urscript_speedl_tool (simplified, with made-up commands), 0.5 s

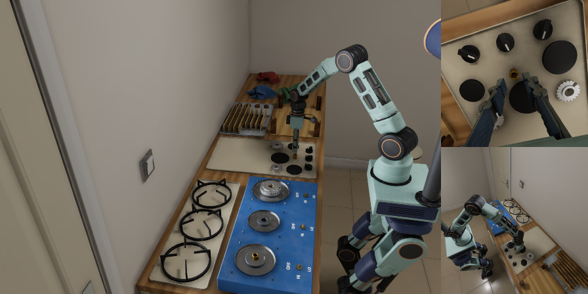R 329 960 1571, -1 100 -1, -26 -2 -97, 35. Base. Camera 1886, -3 51 86, 100 5 0

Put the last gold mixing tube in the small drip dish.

speedl(in_tool([0.006, -0.002, 0.039, 0.02, 0.01, 0.00]), a=5)
rq_move(190)
set_base([0.000, 0.000, 0.000])
